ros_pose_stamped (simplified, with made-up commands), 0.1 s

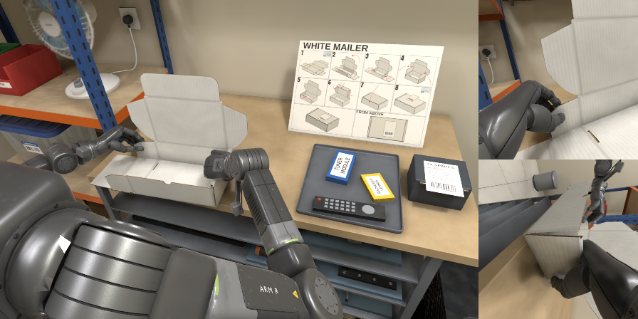R 516 -108 878, 68 7 -73, -9 100 0, 5, tips 14 36 123, 21 57 123, 4 56 122, -12 58 121, -27 60 109. L 543 189 906, 48 -57 -67, -82 -2 -57, 0, tips 15 -43 124, 20 -59 125, 2 -51 124, -11 -47 119, -28 -53 110. Base. Camera -97 -415 1470, 72 31 -62, 34 -94 -7
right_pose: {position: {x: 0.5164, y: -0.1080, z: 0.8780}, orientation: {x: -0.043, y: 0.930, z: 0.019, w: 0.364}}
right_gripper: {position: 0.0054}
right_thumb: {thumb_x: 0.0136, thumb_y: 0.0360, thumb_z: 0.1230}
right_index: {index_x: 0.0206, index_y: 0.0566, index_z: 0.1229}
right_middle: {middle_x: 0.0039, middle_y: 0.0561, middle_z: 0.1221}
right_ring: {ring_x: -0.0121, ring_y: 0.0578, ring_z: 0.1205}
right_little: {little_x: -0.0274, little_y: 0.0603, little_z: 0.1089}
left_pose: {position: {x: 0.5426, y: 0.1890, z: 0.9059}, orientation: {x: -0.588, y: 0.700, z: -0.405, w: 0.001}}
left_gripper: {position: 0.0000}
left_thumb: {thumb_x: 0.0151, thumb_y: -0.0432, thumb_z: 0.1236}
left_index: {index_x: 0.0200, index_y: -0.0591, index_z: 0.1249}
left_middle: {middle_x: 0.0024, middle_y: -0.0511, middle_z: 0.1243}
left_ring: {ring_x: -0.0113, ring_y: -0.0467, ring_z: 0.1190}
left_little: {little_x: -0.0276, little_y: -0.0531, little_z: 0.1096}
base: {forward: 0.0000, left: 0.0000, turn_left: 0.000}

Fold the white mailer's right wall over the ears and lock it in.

right_pose: {position: {x: 0.5154, y: -0.1072, z: 0.8600}, orientation: {x: -0.046, y: 0.931, z: 0.018, w: 0.361}}
right_gripper: {position: 0.0004}
right_thumb: {thumb_x: 0.0165, thumb_y: 0.0473, thumb_z: 0.1195}
right_index: {index_x: 0.0207, index_y: 0.0554, index_z: 0.1227}
right_middle: {middle_x: 0.0040, middle_y: 0.0558, middle_z: 0.1227}
right_ring: {ring_x: -0.0122, ring_y: 0.0577, ring_z: 0.1206}
right_little: {little_x: -0.0274, little_y: 0.0596, little_z: 0.1085}
left_pose: {position: {x: 0.5417, y: 0.1871, z: 0.9057}, orientation: {x: -0.586, y: 0.701, z: -0.406, w: 0.001}}
left_thumb: {thumb_x: 0.0110, thumb_y: -0.0690, thumb_z: 0.1107}
left_index: {index_x: 0.0197, index_y: -0.0349, index_z: 0.1129}
left_middle: {middle_x: 0.0046, middle_y: -0.0433, middle_z: 0.1195}
left_ring: {ring_x: -0.0110, ring_y: -0.0443, ring_z: 0.1178}
left_little: {little_x: -0.0275, little_y: -0.0531, little_z: 0.1096}
base: {forward: -0.0001, left: 0.0000, turn_left: 0.000}
